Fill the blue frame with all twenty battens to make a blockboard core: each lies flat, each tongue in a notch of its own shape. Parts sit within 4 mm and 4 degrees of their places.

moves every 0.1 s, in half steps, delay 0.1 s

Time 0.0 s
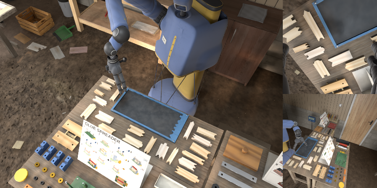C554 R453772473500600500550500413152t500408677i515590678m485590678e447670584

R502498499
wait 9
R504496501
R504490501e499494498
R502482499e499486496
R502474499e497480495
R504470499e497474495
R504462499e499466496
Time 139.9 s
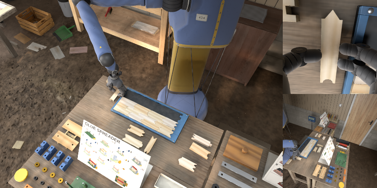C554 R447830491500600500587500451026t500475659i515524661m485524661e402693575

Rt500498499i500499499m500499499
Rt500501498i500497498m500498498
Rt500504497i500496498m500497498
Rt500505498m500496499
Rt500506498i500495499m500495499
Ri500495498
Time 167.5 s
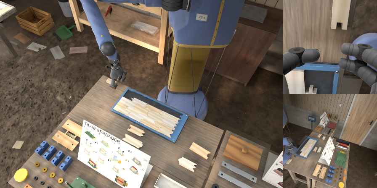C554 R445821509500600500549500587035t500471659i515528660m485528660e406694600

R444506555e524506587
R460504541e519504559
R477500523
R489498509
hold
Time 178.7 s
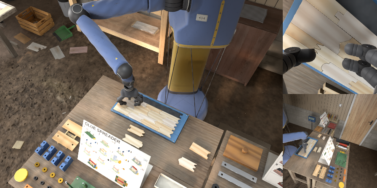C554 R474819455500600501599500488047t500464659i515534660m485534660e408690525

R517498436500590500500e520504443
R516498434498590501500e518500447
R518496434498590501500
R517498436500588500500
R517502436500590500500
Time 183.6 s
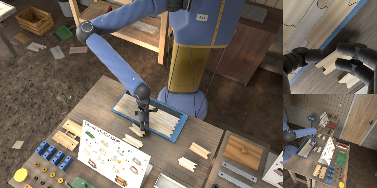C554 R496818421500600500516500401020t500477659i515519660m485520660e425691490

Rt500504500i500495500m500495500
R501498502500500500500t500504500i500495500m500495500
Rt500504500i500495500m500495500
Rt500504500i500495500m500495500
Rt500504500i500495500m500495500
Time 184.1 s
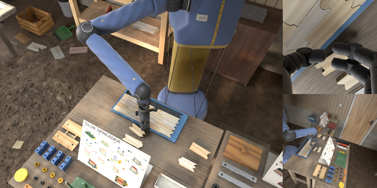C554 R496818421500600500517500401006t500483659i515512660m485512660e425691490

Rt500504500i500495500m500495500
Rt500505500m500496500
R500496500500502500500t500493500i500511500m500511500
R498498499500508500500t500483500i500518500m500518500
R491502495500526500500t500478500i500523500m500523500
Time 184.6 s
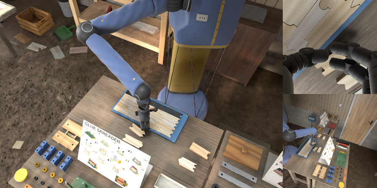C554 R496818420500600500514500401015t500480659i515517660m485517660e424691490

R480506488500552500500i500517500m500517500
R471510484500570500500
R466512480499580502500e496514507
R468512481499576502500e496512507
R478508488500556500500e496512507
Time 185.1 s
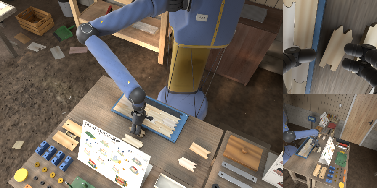C554 R488822415500600500452500412047t500464659i515534660m485534660e423694492

R486504492498538499500e496510507
R493498496498520501500e500502500
R498498499499508502500e500500500
hold
R502496501500500500500
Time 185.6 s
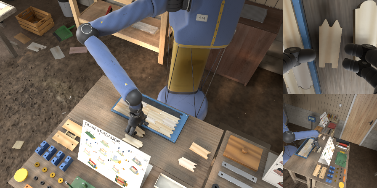C554 R485823414500600500436500423047t500464659i515534660m485534660e423695492

hold
hold
R503504503
R503512503
R501520502
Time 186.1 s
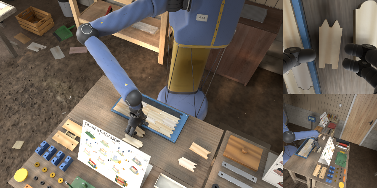C554 R485824414500600500436500423047t500464659i515534660m485534660e423696492

R501524502
R501520502
R501514502
R501508502
hold
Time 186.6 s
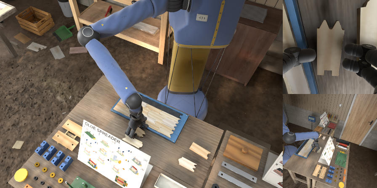C554 R485830414500600500436500423047t500464659i515534660m485534660e424698491

R501498502
hold
Rt500500499
hold
Rt500503500i500496500m500496500
Rt500504500i500495500m500495500
Ri500495500m500495500
Rt500506500i500495500m500495500
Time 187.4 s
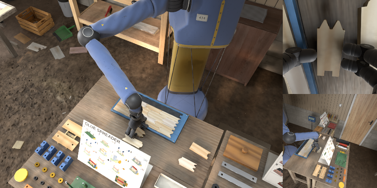C554 R485830414501600500436500423041t500466658i515530660m485530660e424699491

R502500501t500506500i500495500m500495500
Ri500495500m500495500
Rt500503500i500495500m500495500
Rt500503500i500500499m500500499
Rm500501500
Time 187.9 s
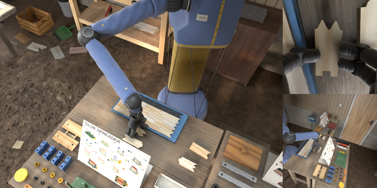C554 R485830414501600500436501423030t500473658i515525661m485525660e424699491

Rt500503501i500501500
Rt500503501
Rt500503501
Rt500503501
hold
Rt500502501
Rt500502500
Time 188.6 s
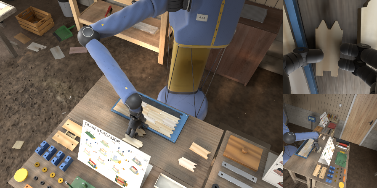C554 R485830414501600500436500423025t500479658i515526660m485526660e424699491

Rt500502500
hold
hold
Rt500498500i500498499m500498499
Rt500501499i500496498m500496498
Rt500503498i500494498m500494498
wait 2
Rt500502500i500497499m500497499
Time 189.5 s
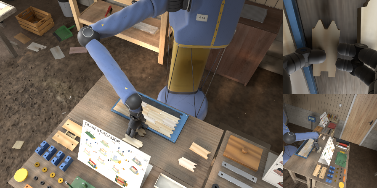C554 R485830414500600500436500423016t500482656i515520659m485521658e424699491

R501490502t500502500
R501484502t500502500i500498500m500498500
R501478502t500502500i500497500m500498500
R504472501t500501502i500497502m500498502
R504480501t500501502i500497502m500497502
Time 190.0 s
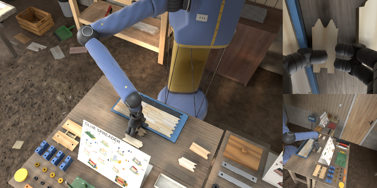C554 R485827414500600500436500423010t500485656i515517658m485518658e423698492

R504490501500498500500t500502502i500497501
Rt500503501i500495500m500496500
Rt500503500i500495500m500495500
Rt500504500i500495500m500495500
Rt500501500i500499500m500499500
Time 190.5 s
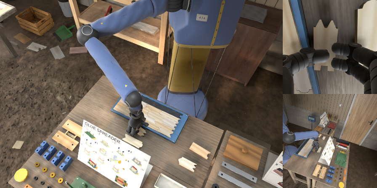C554 R485825414501600500436500423000t500489658i515511660m485512660e423697492

R501492502t500488500i500511500m500510500
R501486502t500479501i500519500m500519500
R505484505t500478501i500521500m500519500
R508484508m500514500
R509488511
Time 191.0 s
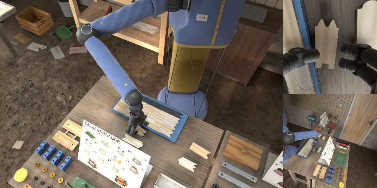C554 R486823415500600500436500423042t500466659i515531660m485531660e423696493

R509494511i500503500
hold
R503498503t500500499
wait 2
Ri500498502m500497502
Ri500497502
hold
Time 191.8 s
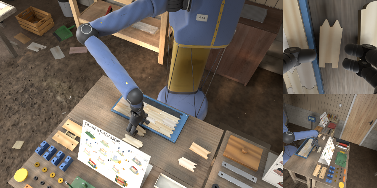C554 R487823416501600500436500423047t500464659i515534661m485534660e423696493

Ri500497501m500497501
Ri500497501m500497501
Ri500497501m500497501
Ri500497501m500497501
Ri500497501m500497501
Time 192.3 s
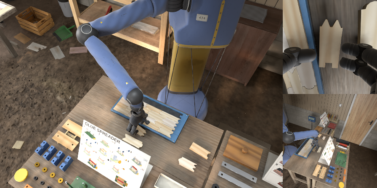C554 R487823416501600500436500423042t500464658i515529663m485529663e423696493

Ri500497501m500497501
Ri500497501m500497501
Ri500497501m500497501
Ri500497501m500497501
Ri500497501m500497501
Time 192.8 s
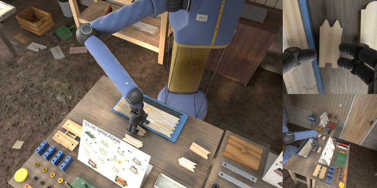C554 R487823416501600500436500423038t500464658i515525665m485525665e423696493

Ri500497501m500497501
Ri500497501m500497501
R503498503i500497501m500497501
Ri500497501m500497501
R503496503i500497501m500497501
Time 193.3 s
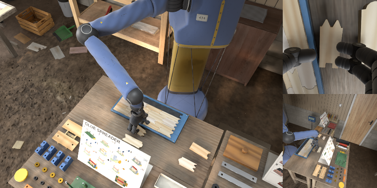C554 R487823416500600500436500423033t500464658i515520666m485520666e423696493

R505496505i500497501m500497501
Ri500497501m500497501
R505498505i500497501m500497501
R505498505i500497501m500497501
R505498505i500497501m500497501
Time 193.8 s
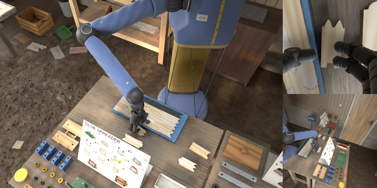C554 R488823417500600500436500423029t500464658i515516668m485516668e422696493

R505498505i500497501m500497501
R507498506i500497501m500497501
R507496506500502500500i500497501m500497501
R507496506i500497501m500497501
R505498505i500497501m500497501
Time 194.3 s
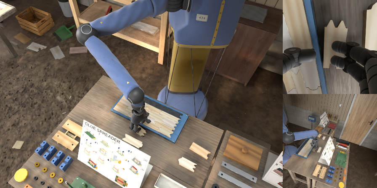C554 R489823418501600500436500423025t500464658i515511670m485511670e422697493

R505498505i500499501m500499501
R505498505i500500501m500500501e499514504
R505498505i500501502m500501502e498520506
R502498507i500501502e498518506
R503498505i500502502m500501502e499512504
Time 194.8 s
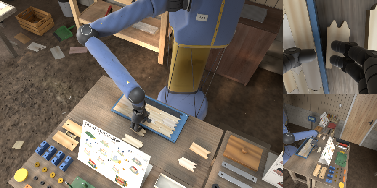C554 R489823419501600500436500423025t500464658i515511672m485511672e422699495

Ri500502502m500502502e499508502
R503496503i500502502m500502502
R503496503i500502502m500502502
Ri500502502m500502502
Ri500502502m500503502
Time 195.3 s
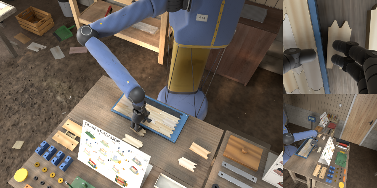C554 R490823420501600500436500423027t500464659i515514675m485514675e422700495

Ri500502502
Ri500503502m500503502
hold
R501500502
R501506502
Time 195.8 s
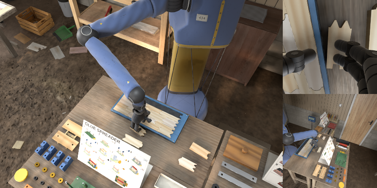C554 R490824420501600500436500423031t500464658i515518678m485518678e422700495

R503508503
R504508501
R504508501
R504510501i500502501m500502501
R501510498500496500500i500503502
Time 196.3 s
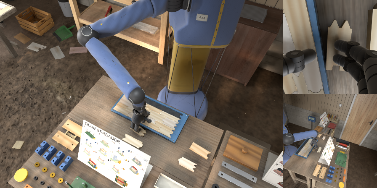C554 R490825419500600499436500423030t500464658i515517677m485517677e422701494

R497508495500494500500i500503502
R494508490502490501500
R490508483502486499500i500507502m500507502
R489506480501486498500
R488506482500486500500
